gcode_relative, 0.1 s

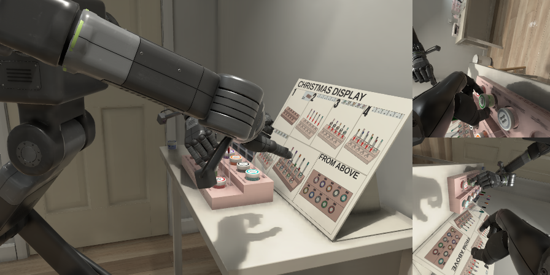R 534 -217 177, 71 50 -50, -57 82 1, 25, tips 15 19 125, 15 74 126, 6 44 74, -10 41 66, -21 39 60. L 389 -6 62, 52 -6 -85, 11 99 0, 17, tips 15 -25 124, 15 -68 125, 7 -45 63, -10 -42 56, -22 -42 51. Base. Camera 488 -840 367, -13 96 -26, 99 13 0

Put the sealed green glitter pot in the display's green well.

T1 G91 G1 X0.0 Y0.0 Z0.0 A0.0 B0.0 C0.0 S24.7
T2 G91 G1 X1.3 Y0.3 Z-1.2 A0.0 B0.0 C0.0 S1.2
